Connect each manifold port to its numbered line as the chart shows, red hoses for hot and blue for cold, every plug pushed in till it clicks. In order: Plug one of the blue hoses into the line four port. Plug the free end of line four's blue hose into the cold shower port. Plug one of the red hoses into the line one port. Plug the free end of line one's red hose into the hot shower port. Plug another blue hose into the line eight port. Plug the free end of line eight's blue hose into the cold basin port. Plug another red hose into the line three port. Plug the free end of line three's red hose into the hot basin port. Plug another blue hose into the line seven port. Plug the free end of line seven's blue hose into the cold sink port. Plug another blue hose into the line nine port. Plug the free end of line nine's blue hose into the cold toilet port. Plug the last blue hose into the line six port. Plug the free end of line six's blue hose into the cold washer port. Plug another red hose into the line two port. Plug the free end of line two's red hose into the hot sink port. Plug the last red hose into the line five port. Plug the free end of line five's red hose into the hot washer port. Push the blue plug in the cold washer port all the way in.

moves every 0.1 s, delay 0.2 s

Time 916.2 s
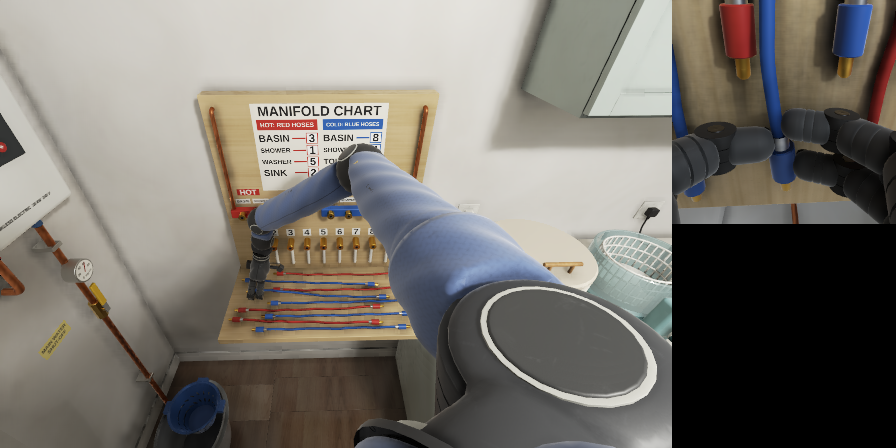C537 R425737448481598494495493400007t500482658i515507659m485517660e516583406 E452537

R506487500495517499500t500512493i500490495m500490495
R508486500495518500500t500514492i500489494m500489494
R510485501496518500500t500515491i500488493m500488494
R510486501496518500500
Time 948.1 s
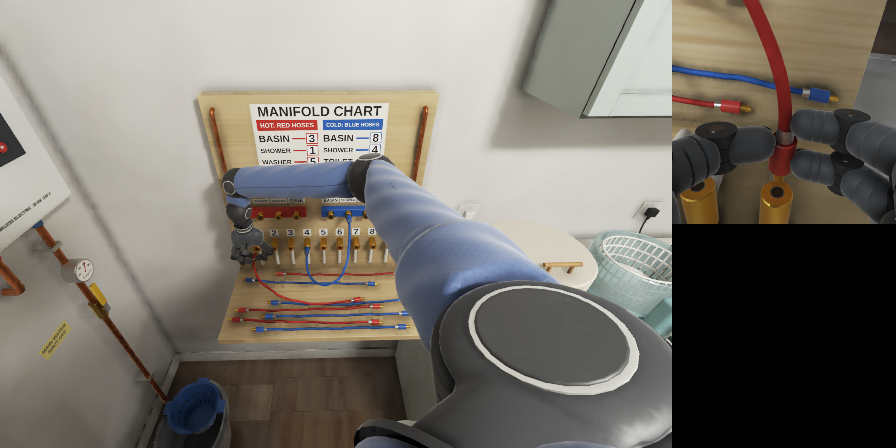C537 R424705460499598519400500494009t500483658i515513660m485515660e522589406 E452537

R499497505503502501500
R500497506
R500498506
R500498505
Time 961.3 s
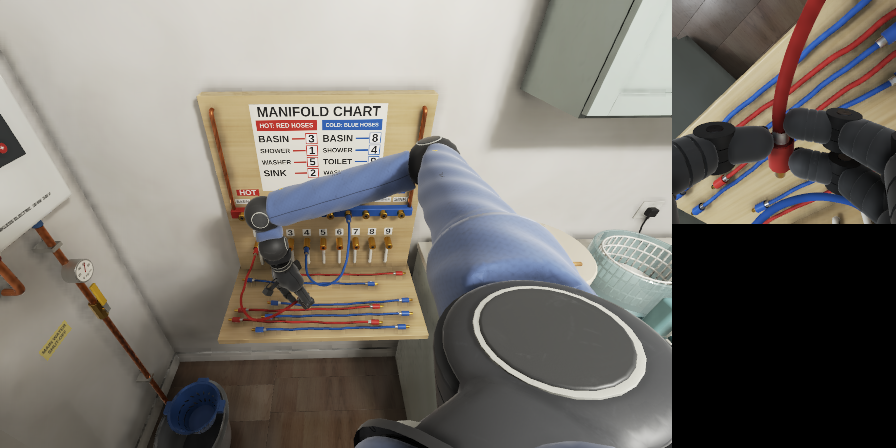C537 R468698410516598514427503568008t500481659i515509660m485514662e556579407 E452537

R471460515500484500500e486473504
R471460518501484500500e487478502
R471461521501484501500e489481502
R471465523500484501500e488483502
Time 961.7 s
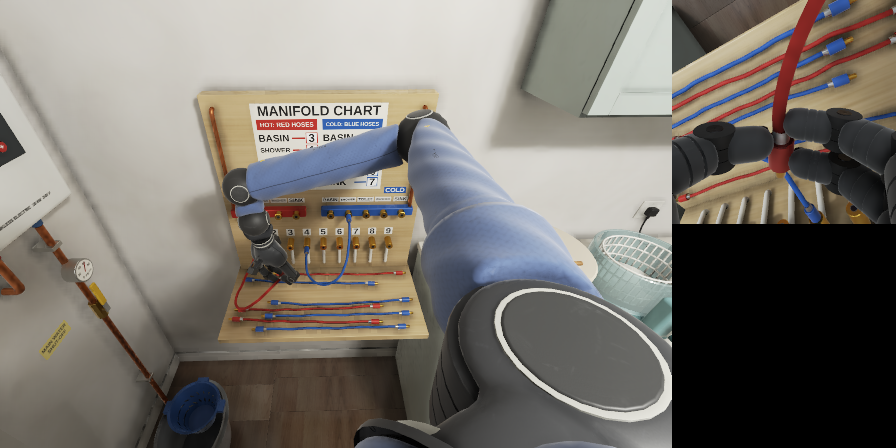C537 R455680417512598518412502547008t500481659i515509660m485514662e548566409 E452537

R472467523500484501500e490486501
R471466525501484501500e485473500
R471472528501484501500e481462499
R471476532501484501500e480463498
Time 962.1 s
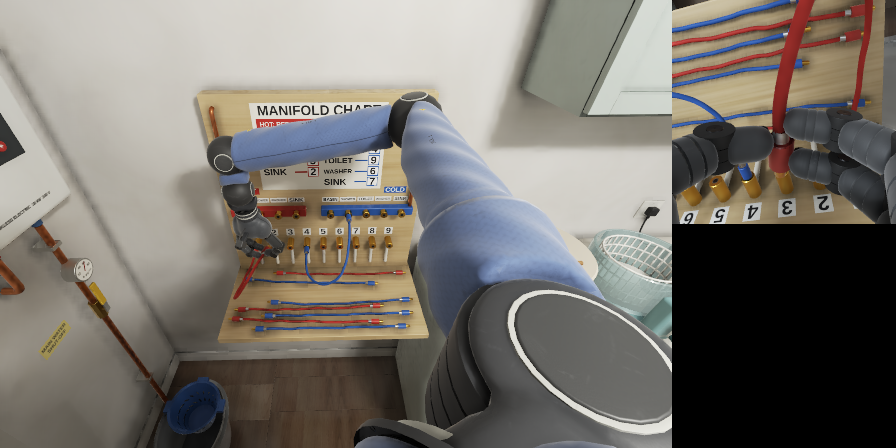C537 R442665428506598520403501523008t500481659i515509660m485515662e543557410 E452537

R480489538501489501500e483477498
R491508543501495501500
R497516541
R499515534
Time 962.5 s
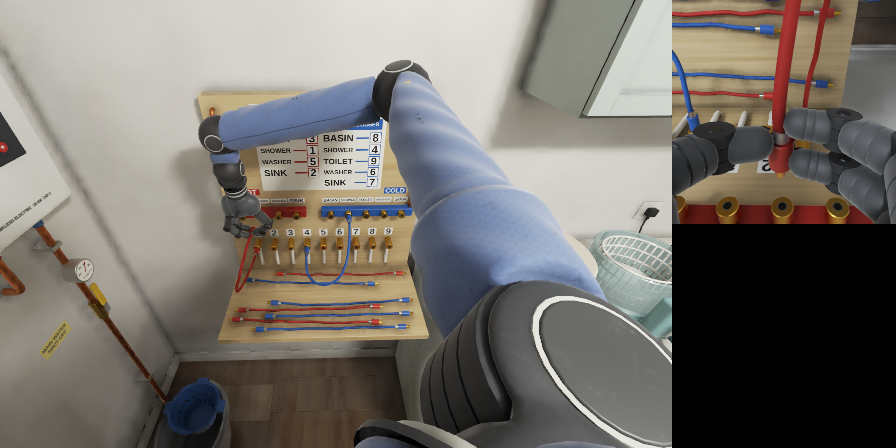C537 R432658445501598521400501504008t500481659i515509660m485515662e534542410 E452537

R501512524
R501507514
R500503505
Rt500515491i500488493
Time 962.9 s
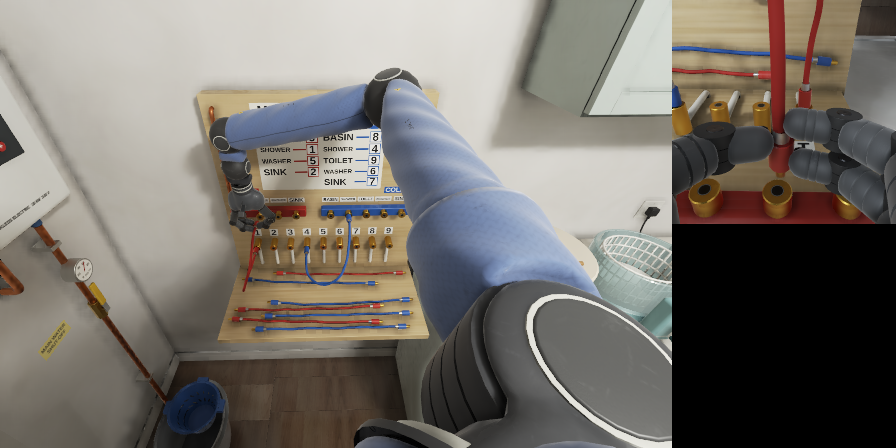C537 R431665458501598521400500503008t500481659i515509660m485515662e530545409 E452537

Rt500512494i500490495m500487493
hold
hold
hold
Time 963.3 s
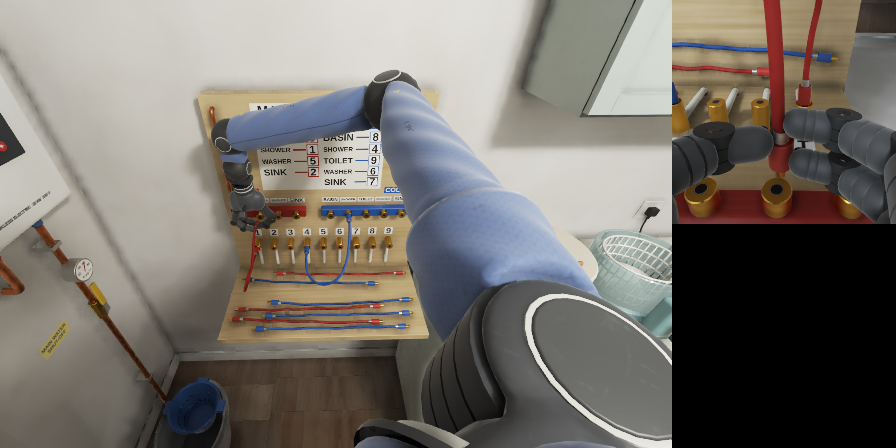C537 R431665460500598522400500503008t500481659i515509661m485514662e529546409 E452537

R501498503506502500500
R502498508511503499500
R502498508508502499500t500513493i500490494m500487493
R500499506
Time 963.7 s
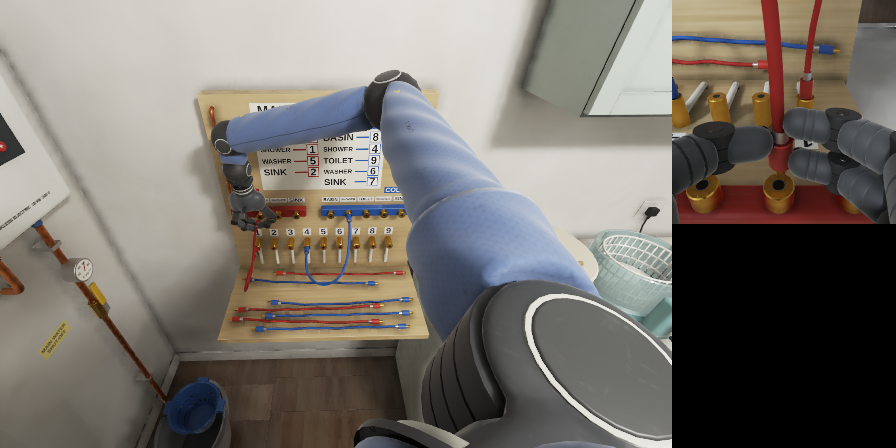C537 R432666461501596527400500505008t500481660i515508661m485514662e530546409 E452537

R500499505
R500498503e495500500
R501498501
Rt500515491i500489493m500485492
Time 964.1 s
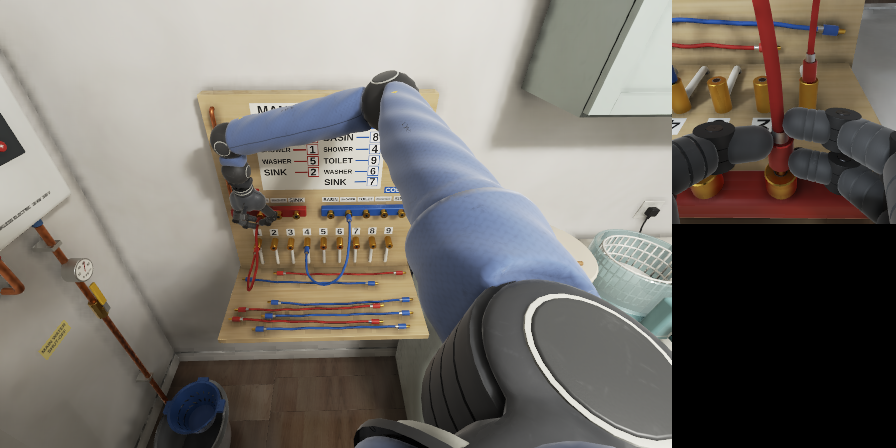C537 R432666465502595532400500506008t500481660i515508661m485514662e529547409 E452537

Rt500516490i500488492m500484491
Rt500517490i500487492
hold
R501499502
R501499504
R500498505
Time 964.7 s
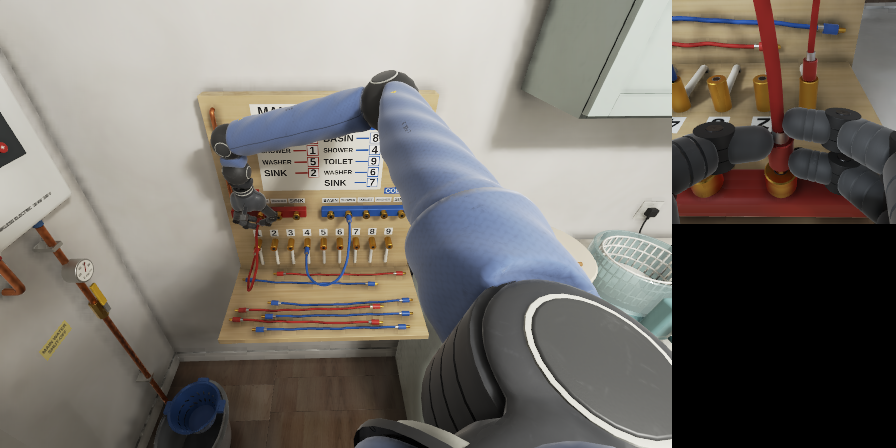C537 R432666465502595532400500506008t500481660i515508661m485514662e528546409 E452537

R500498506
R501498507
R501499508
R501499509
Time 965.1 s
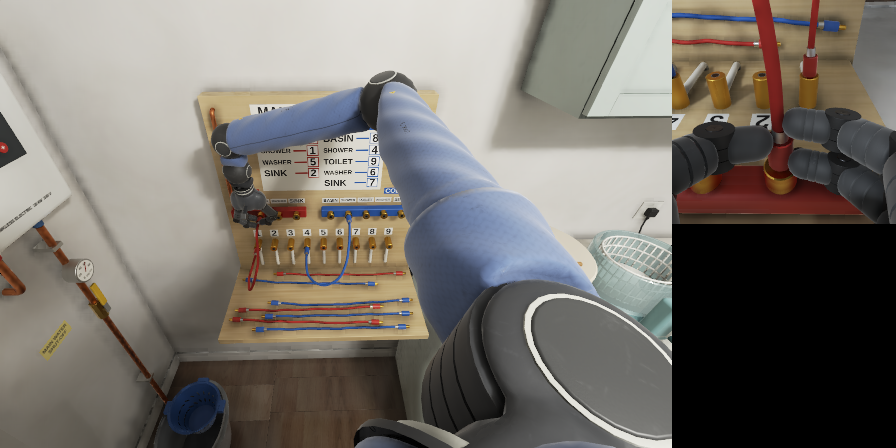C537 R432666467502595532400500506008t500481660i515508661m485514662e528547410 E452537

R500498509
R500498511
R501498499
hold
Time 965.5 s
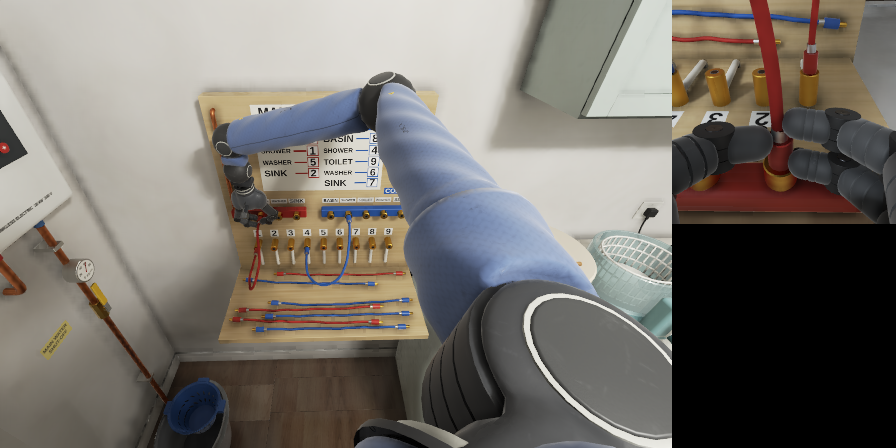C537 R432667469502595532400500506008t500481660i515508661m485514662e527547410 E452537

hold
hold
R501498500
hold
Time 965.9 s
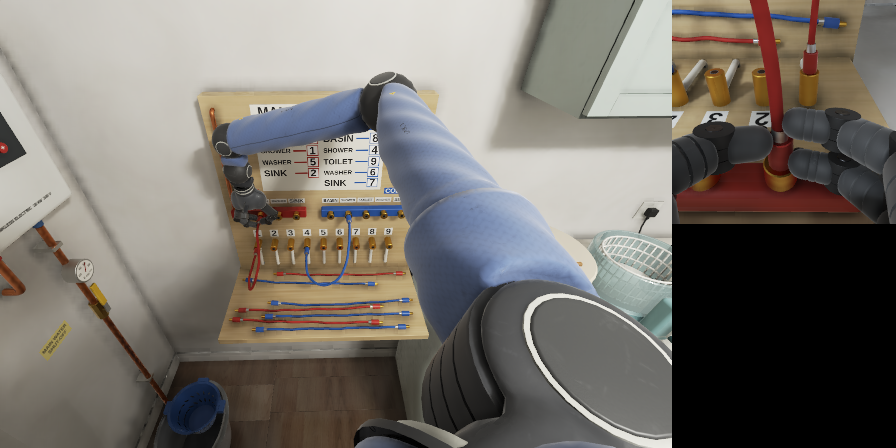C537 R432666468502595532400500506008t500481660i515508661m485514662e528547410 E452537

R501498499t500515491i500489493m500486492
R501498498t500507495i500499496m500495495
Rt500497498i500510499m500506498
Rt500492499i500514499m500510498
R500497497t500491501i500513500m500511500
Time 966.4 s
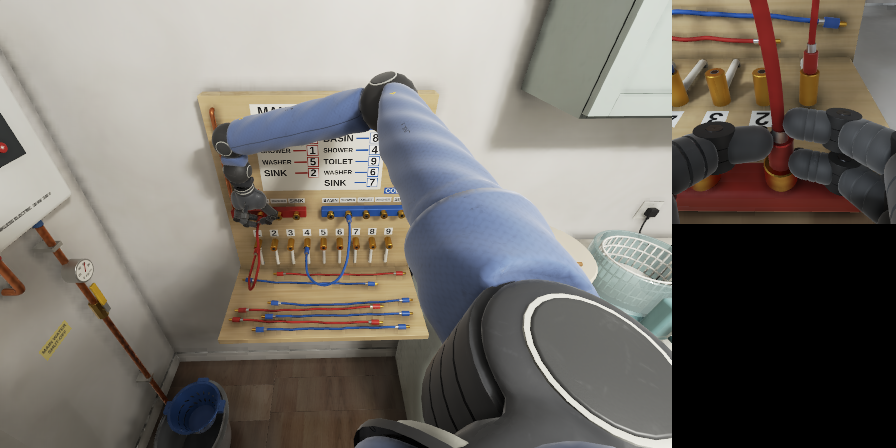C537 R432667468502595532400500506009t500481659i515510660m485515661e528547409 E452537

R500497496t500494501i500510501m500507501
R500495494t500498500m500503500
R500490490i500502500
R506486484500502501500t500501500
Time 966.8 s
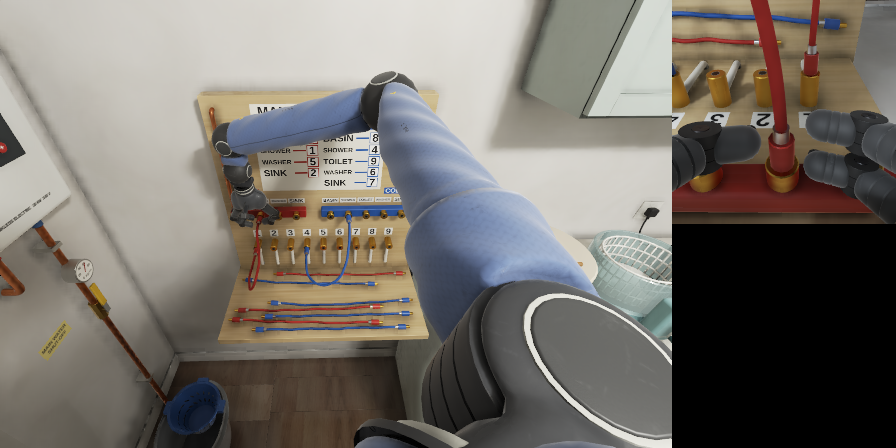C537 R432666467502595532400500506029t500473659i515524660m485525660e528547409 E452537

R518484478499505502500
R529484473499507502500e531496500
R536484469499509503500e540495498
R540487466498510504500e544499497
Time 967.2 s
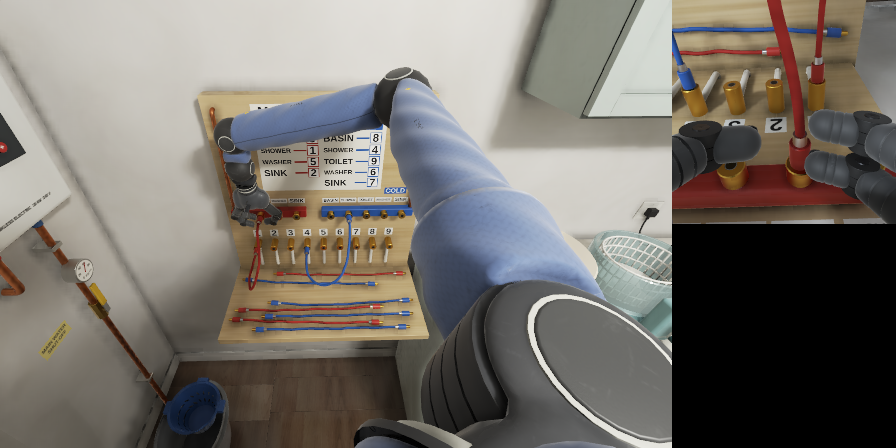C537 R437661459502595532401498511029t500474659i515525660m485525660e535545409 E452537

R543492466498510504500e545505496
R544496467498511503500e547504494
R544502469499511503500
R545505470499511503500
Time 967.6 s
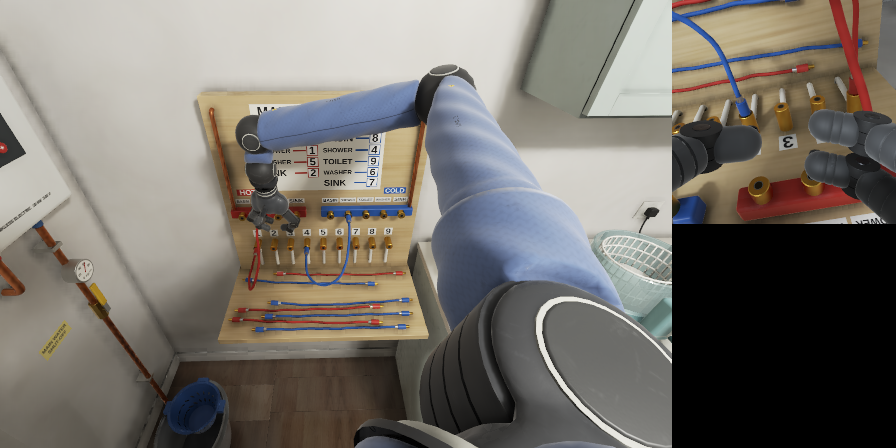C537 R455656446500595531404492526029t500474659i515525660m485525660e555544408 E452537

R546509472498512503500
R547514474498512504500
R546517477499511504500e545514485
R546520480499511503500e544511483
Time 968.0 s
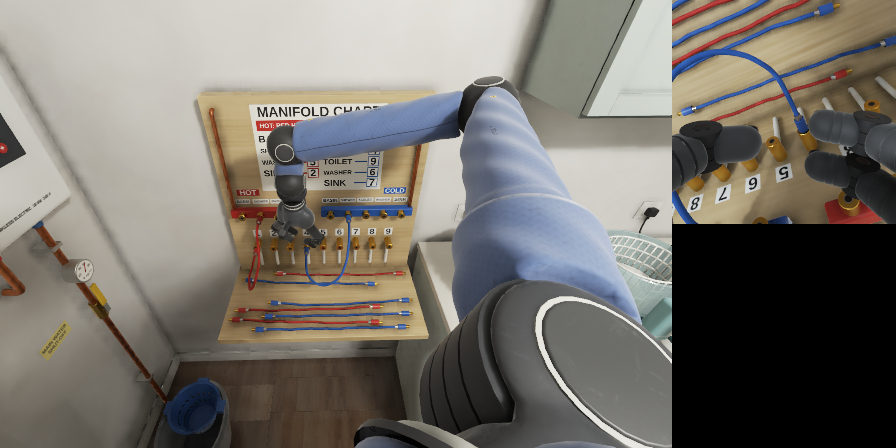C537 R474660433500596530410487542029t500474659i515525660m485525660e576548403 E452537

R545522483499512503500
R545525485500512503500
R544527488500512503500
R544529491500512504500
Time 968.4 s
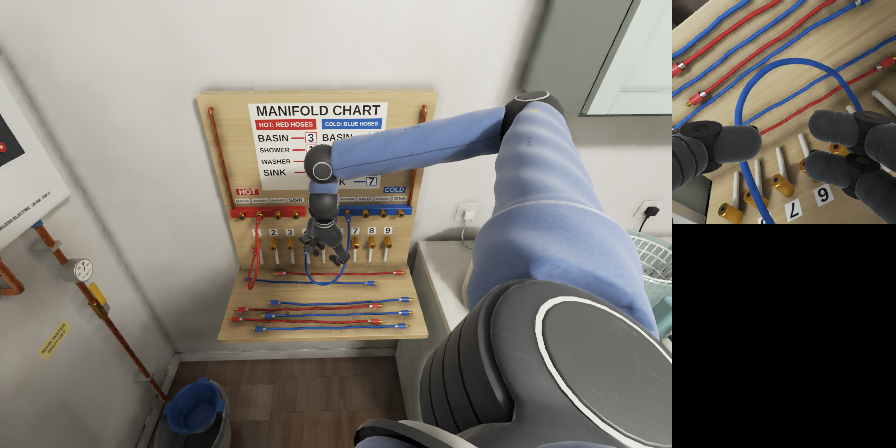C537 R494669425500596529420482558029t500474659i515525660m485525660e595553396 E452537

R543531495500512504500
R542533498500512503500
R540534502500512503500
R537534506501513503500
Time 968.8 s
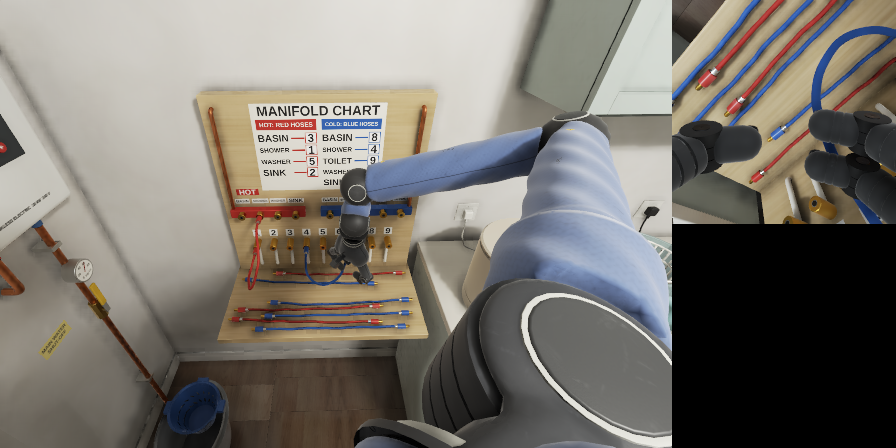C537 R514683423500596529434478571029t500474659i515525660m485525660e612560386 E452537

R535536510501514503500
R532537514501515503500
R529537520501516503500
R523537525501516502500e486501511
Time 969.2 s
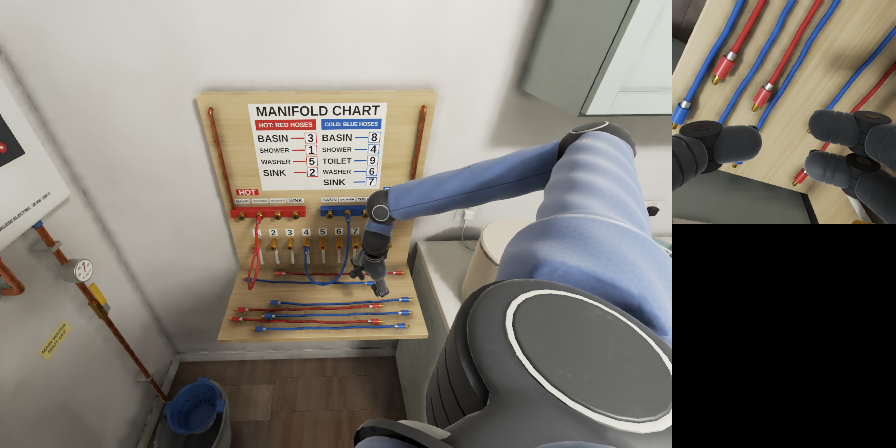C537 R530700427503596529451476584029t500474659i515525660m485525660e620562380 E452537

R516536530501517501500e474502519
R507533535501518500500e462504526
R499530537500518500500
R490523539500518499500
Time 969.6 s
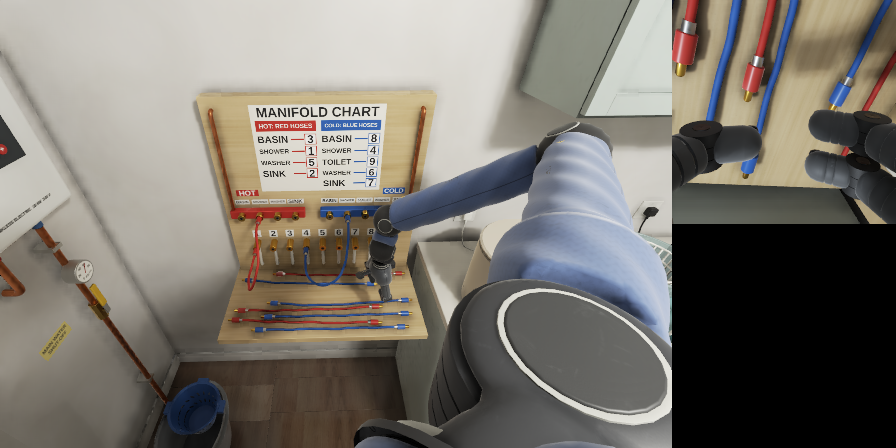C537 R539718439509595529475474593029t500474659i515525660m485525660e613564385 E452537

R486517535500516498500e452519523
R484512528500512498500e461522516
R487508519500509499500e470518511
R490502511500506499500e477513508
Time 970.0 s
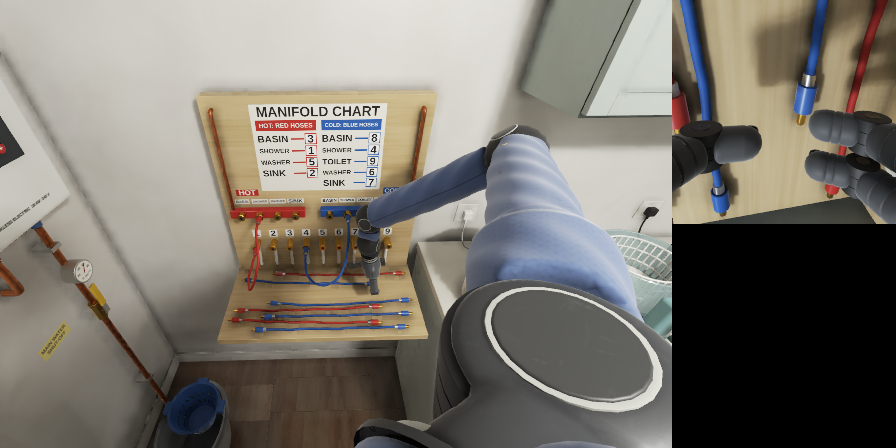C537 R536729455517595524499476597029t500474659i515525660m485525660e594569395 E452537

R496499504e488506504
R499498500
hold
hold
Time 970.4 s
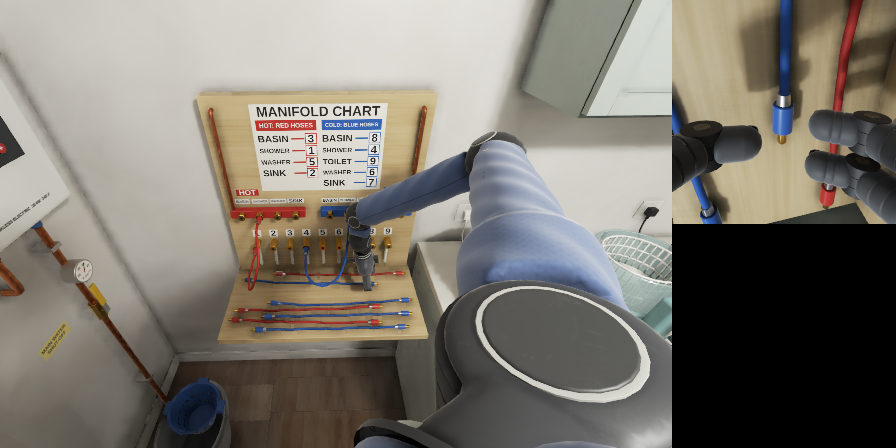C537 R533731460520595522506476597029t500474659i515525660m485525660e586574399 E452537

hold
hold
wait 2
R498506501494500500500
R497513503489499500500t500504498i500497499m500497499
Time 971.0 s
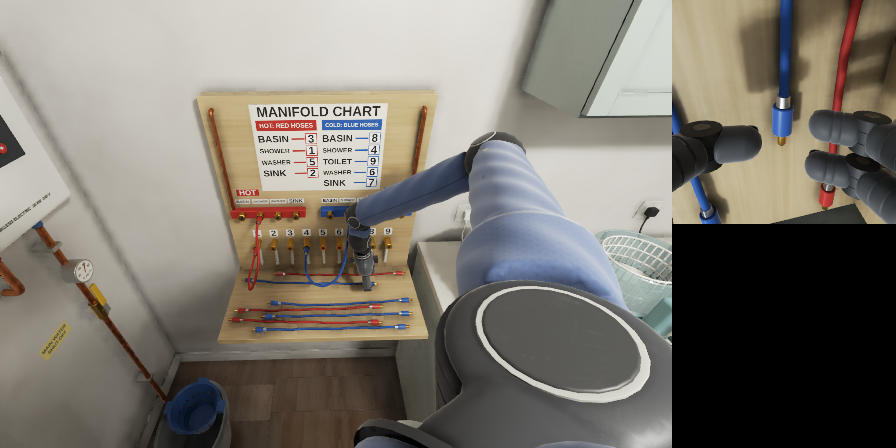C537 R533731460520595523506476597029t500474659i515525660m485525660e585574399 E452537

R497514504t500503500i500497500m500497500
R500513503498500500500t500504498i500497499m500497499
R501513502t500508497i500494498m500494498
R500512501t500500499i500499500m500499500
